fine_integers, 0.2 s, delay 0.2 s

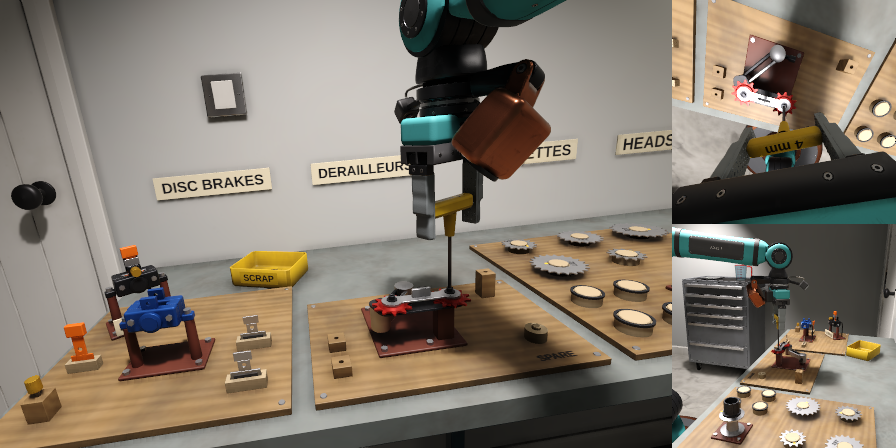R 515 -5 990, 0 0 -100, 26 -97 0, 75. Camera 175 264 1108, 91 -33 -26, -36 -93 -8
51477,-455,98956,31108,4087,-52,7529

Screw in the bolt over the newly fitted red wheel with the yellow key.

51482,-460,99147,31165,3671,-61,6532
